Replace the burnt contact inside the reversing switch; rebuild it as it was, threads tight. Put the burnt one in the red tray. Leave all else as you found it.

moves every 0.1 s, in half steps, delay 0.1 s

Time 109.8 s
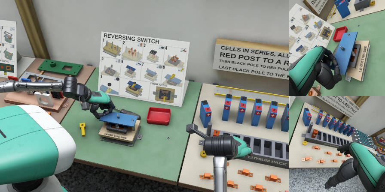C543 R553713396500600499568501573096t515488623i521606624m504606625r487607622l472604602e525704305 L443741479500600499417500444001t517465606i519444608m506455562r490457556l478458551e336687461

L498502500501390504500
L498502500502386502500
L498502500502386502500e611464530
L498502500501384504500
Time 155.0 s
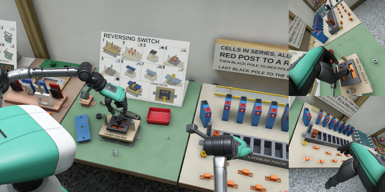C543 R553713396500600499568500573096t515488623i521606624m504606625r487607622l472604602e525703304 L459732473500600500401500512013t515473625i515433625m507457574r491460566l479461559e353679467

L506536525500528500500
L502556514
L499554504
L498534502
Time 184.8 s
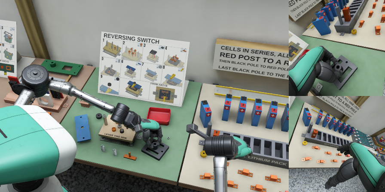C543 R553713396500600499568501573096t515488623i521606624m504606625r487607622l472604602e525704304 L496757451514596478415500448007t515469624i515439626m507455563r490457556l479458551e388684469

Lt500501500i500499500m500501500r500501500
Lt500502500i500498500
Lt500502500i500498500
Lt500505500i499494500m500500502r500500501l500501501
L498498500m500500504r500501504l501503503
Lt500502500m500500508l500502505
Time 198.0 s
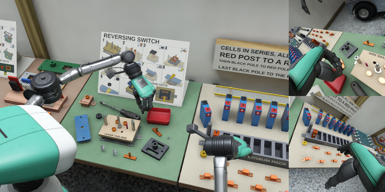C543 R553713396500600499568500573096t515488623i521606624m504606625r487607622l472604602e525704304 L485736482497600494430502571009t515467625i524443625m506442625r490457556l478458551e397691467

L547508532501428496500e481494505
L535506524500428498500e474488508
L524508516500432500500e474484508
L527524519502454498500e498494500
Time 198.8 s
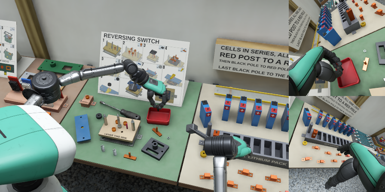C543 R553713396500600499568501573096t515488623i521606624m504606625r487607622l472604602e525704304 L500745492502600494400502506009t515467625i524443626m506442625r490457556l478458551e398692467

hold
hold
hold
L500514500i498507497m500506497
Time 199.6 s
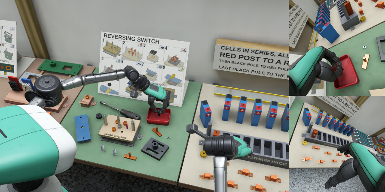C543 R553713396500600499568501573096t515488623i521606624m504606625r487607622l472604602e525704304 L500752493503600496400503506009t516467624i524443625m506443625r490457556l478458551e398695467

L498516500
L500508500
hold
L500500500
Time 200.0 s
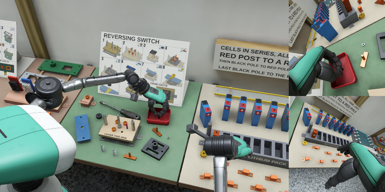C543 R553713396500600499568501573096t515488623i521606624m504606625r487607622l472604602e525704304 L500756493503600496400503506009t516467624i524443625m506443625r490457556l478458551e398697467

hold
Lt500491497i499506498m500504498
Lt500497499i500502499m500501499
L500498500t500501500i500499500m500499500
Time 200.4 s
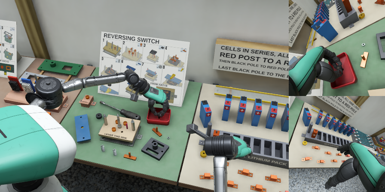C543 R553713396500600499568501573096t515488623i521606624m504606625r487607622l472604602e525704304 L500756493503600496400503506010t516467624i524443625m506443625r490457556l478458551e398697467

Lt500501500i500498500m500499500
Lt500502500i499498500m500498500
Lt500502500i499498500m500497500
Lt500505500i500493500m500493500r500501501l500501501
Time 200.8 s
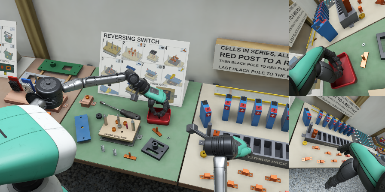C543 R553713396500600499568501573096t515488623i521606624m504606625r487607622l472604602e525704304 L500756493503600496400503506014t516470624i524440625m506440625r490457556l478458551e398697467

Lt500503500i500494500r500502504
Lt500501500l501502505
Lm501499500r500501507l501501504
hold
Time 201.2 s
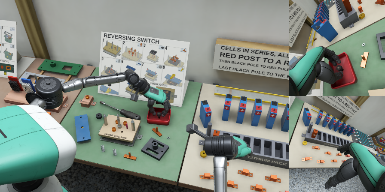C543 R553713396500600499568501573096t515488623i521606624m504606625r487607622l472604602e525704304 L500756493503600496400503506024t515473624i524434625m506434625r490459559l478460553e398697467

Lr500500504l500501504
L500496500r500500502l500501504
L498480500r500500502
L496462501500498500500e493472503
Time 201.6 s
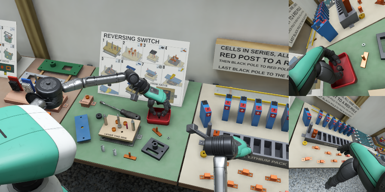C543 R553713396500600499568501573096t515488623i521606624m504606625r487607622l472604602e525704304 L500756493503600496400503506023t515472625i524434625m507434625r490459565l478461558e398697467

L481452507500494500500e474464508
L459456514500488500500
L431474525500480502500
L411488534498472502500
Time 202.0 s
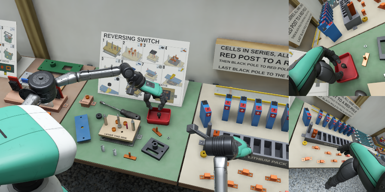C543 R553713396500600499568501573096t515488623i521606624m504606625r487607622l472604602e525704304 L495747495503600496400503500023t516472625i524434625m507434625r490459566l478461559e393691468

L400496538498470500500
L399498538498470500500
L399498536498470502500e407482497
L401498536498470502500
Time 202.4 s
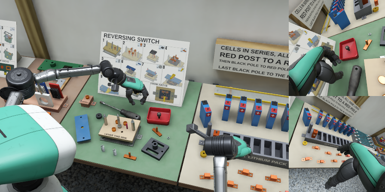C543 R553713397500600499568501573096t515488623i521606624m504606625r487607622l472604602e525704304 L477746502504600496402503481023t515472625i524434625m507434625r490459566l478461559e373688471

L401498536498470502500
L401500536498470502500
L401498536498470502500
L401498536498470502500
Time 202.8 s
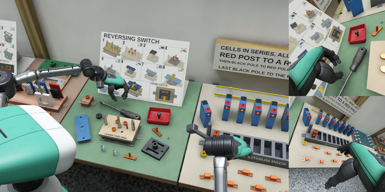C543 R553713396500600499568501573096t515488623i521606624m504606625r487607622l472604602e525704304 L454746511504600496410502457023t515472625i524434625m507434625r490459566l478461559e355687469

L402498539500470502500
L402498539500470502500
L400500538500470502500
L403500537498470502500
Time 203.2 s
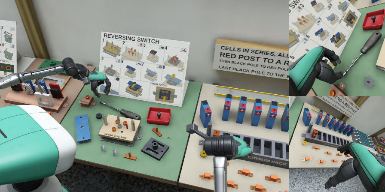C543 R553713396500600499568501573096t515488623i521606624m504606625r487607622l472604602e525704304 L433746519504600497421501439023t515472625i524434625m507434625r490459566l478461559e341690463

L414508532498472502500
L431516525500478502500
L459528516500488502500
L483532507
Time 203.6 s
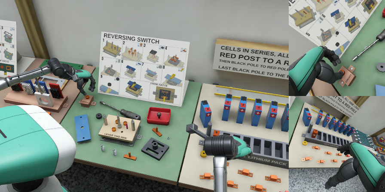C543 R553713396500600499568500573096t515488623i521606624m504606625r487607622l472604602e525704304 L416748525504600497433500425023t515472625i524434625m507434625r490459566l478461559e331693458

L496524501
hold
hold
hold
hold
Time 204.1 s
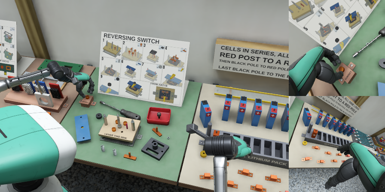C543 R553713396500600499568500573096t515488623i521606624m504606625r487607622l472604602e525704304 L415752525504600496434500425023t515472625i524434625m507434625r490459566l478461559e331693457

hold
L502498500
hold
L500498500500498500500
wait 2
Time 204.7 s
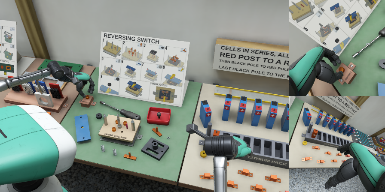C543 R553713396500600499568501573096t515488623i521606624m504606625r487607622l472604602e525704304 L416752525504600496434500425023t515472625i524434625m507434625r490459566l478461559e331693457

L498506498
L498514498
L498518498
L500514498
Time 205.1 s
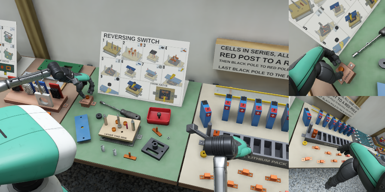C543 R553713396500600499568501573096t515488623i521606624m504606625r487607622l472604602e525704304 L416753525504600496434500425023t515472625i524434625m507434625r490459566l478461559e331693457

L500512498
L500512500
hold
hold
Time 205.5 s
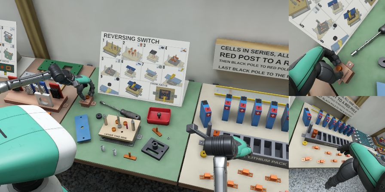C543 R553713396500600499568501573096t515488623i521606624m504606625r487607622l472604602e525704304 L416756525504600496434500425023t515472625i524434625m507434625r490459566l478461559e331694458

Lt499500500
Lm500500501
Lt499497500i500503500m500502501
Lt500495500i500505500m500504501
Lt500495500i500505500m500505500
Lt500495500i500505500m500506500
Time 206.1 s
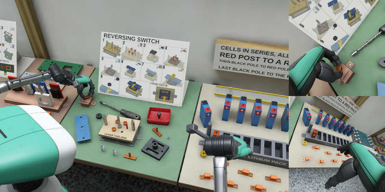C543 R553713396500600499568501573096t515488623i521606624m504606625r487607622l472604602e525704304 L416756525504600497434500425018t515469625i524438625m507436626r490459566l478461559e331694458

Lt500500499i500505500m500506500
Lt500501500i500505500m500505500
Lt500497499i500501499m500501499
Lt501490498i499501499m499502499r500500499
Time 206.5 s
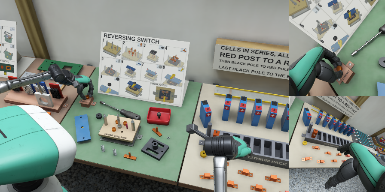C543 R553713396500600499568500573096t515488623i521606624m504606625r487607622l472604602e525704304 L416756525504600497434500425013t515470625i524442626m507441626r490459566l478461559e331694458

Lt502484496i499503499m499503498r500500497l501500497
Lt502484495i499506498m499505498
L498502500t501486496r500500497
Lm500506497r500500497l501499497
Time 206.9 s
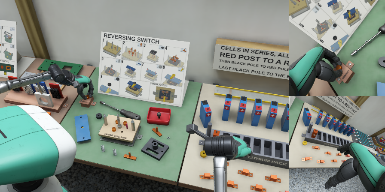C543 R553713396500600499568500573096t515488623i521606624m504606625r487607622l472604602e525704304 L416756525504600497434500425010t515466624i524442625m506441625r490460563l479461557e331694458

hold
Lr500500497
Lm500506498r500500497l500500498
L500500500
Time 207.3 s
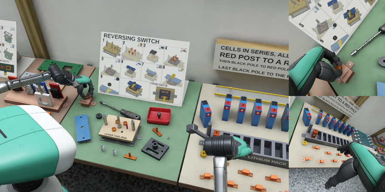C543 R553713396500600499568500573096t515488623i521606624m504606625r487607622l472604602e525704304 L415756525504600497434500425010t515466624i524442625m506441625r491460561l479460554e331694457

L500490500i498506498r499499497l500500498
L500480500
L500472500
L500468498t501488496r500499499l500499499
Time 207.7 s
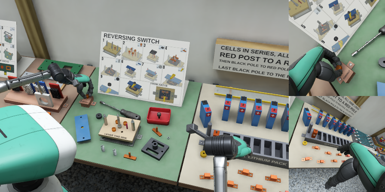C543 R553713397500600499568501573096t515488623i521606624m504606625r487607622l472604602e525704304 L415754525504600496434500424010t515466624i524442625m506441625r490459557l479460552e331694457

L503456496
L508444491500502500500
L520434475500506500500r500499499l500499500
L531436460500512500500
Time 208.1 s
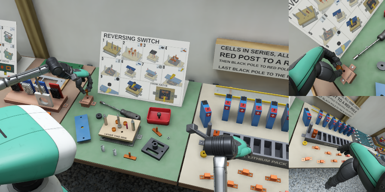C543 R553713396500600499568501573096t515488623i521606624m504606625r487607622l472604602e525704304 L416744524504600497434500425010t515466624i524442625m506441625r490458557l479459551e330693457

L528456464502534498500
L520478475502558498500e507490507
L520488475500570500500e516488513
L528482466498574500500e527484521
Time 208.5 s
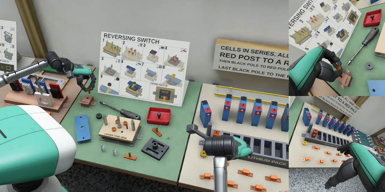C543 R553713396500600499568500573096t515488623i521606624m504606625r487607622l472604602e525704304 L422736517503600497415501447010t515466624i524442625m506441625r490457556l478458551e330692457

L536480455500574500500e531486521
L541476450502572498500e535486520
L541476446500572500500e544482526
L541476446500574502500e555480525
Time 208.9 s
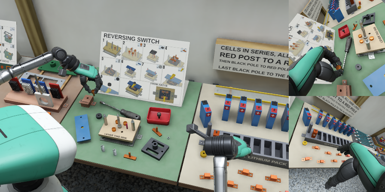C543 R553713396500600499568501573096t515488623i521606624m504606625r487607622l472604602e525704304 L429732507501600496400501497010t515466624i524442625m506441625r490457556l478458551e336689461

L541476446500574500500e561482526
L541476446498572498500t500488496e563484524
L543476446500572500500e569484522
L541478446502574502500e578484521
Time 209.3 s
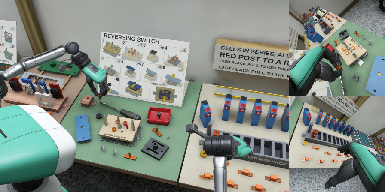C543 R553713396500600499568500573096t515488623i521606624m504606625r487607622l472604602e525704304 L438727496499600495412501548010t515466624i524442625m506441625r490457556l478458551e348685466

L538478452500574500500e580486517
L533480457498572500500e577488511
L528484464500572500500e578490507
L525488470502572500500e581488503
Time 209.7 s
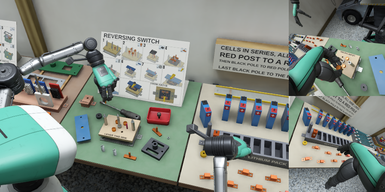C543 R553713396500600499568501573096t515488623i521606624m504606625r487607622l472604602e525704305 L445723486496600497449501586010t514466624i524442625m506441625r490457556l478458551e364682470

L521492473500572500500
L519494473498570500500
L518496475500570500500
L521500473502568502500e569494489
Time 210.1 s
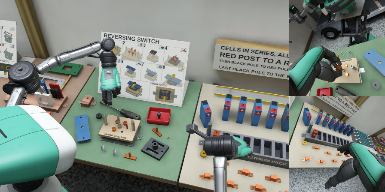C543 R553713396500600499568501573096t515488623i521606624m504606625r487607622l472604602e525704305 L450722480496600499497501600010t514466624i524442625m506441625r490457556l478458551e380681470

L528506462502554500500e557494489
L536516451502536500500e542496489
L539540448
L536564453
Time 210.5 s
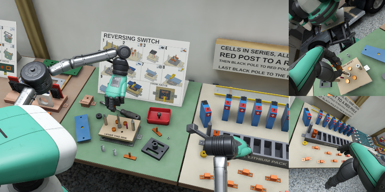C543 R553713396500600499568500573096t515488623i521606624m504606625r487607622l472604602e525704305 L456724472495600502532500595010t514466624i524442625m506441625r490457556l478458551e391680468

L524582467500500500500
L513584484
L505570493e506522501
L502550498e504514501
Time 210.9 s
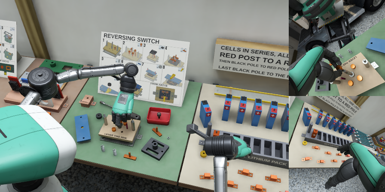C543 R553713396500600499568501573096t515488623i521606624m504606625r487607622l472604602e525704304 L461741466495600502532500595010t514466624i524442625m506441625r490457556l478458551e395686467

L500524498
hold
hold
hold
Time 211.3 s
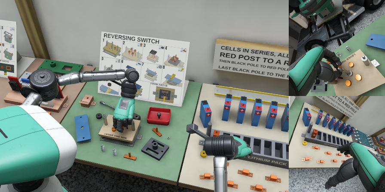C543 R553713396500600499568500573096t515488623i521606624m504606625r487607622l472604602e525704305 L461745466495600502532500595010t514466624i524442625m506441625r490457556l478458551e396688468

hold
L498500502498500498500
L498502502499500496500
L498502502497500493500
L497502504
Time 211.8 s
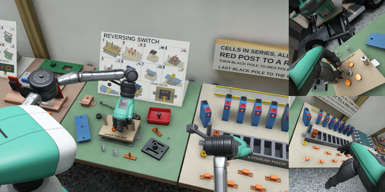C543 R553713396500600499568501573096t515488623i521606624m504606625r487607622l472604602e525704305 L461746466497600501532500595010t514466624i524442625m506441625r490457556l478458551e395688468

L498504502499500496500
L500506500
L500508500
L500508500
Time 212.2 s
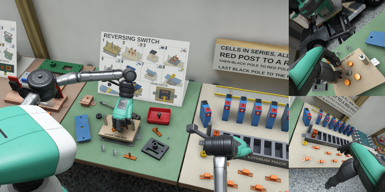C543 R553713396500600499568501573096t515488623i521606624m504606625r487607622l472604602e525704305 L461747467500600500532500595010t514466624i524442625m506441625r490457556l478458551e393689468

hold
L500500500
hold
hold
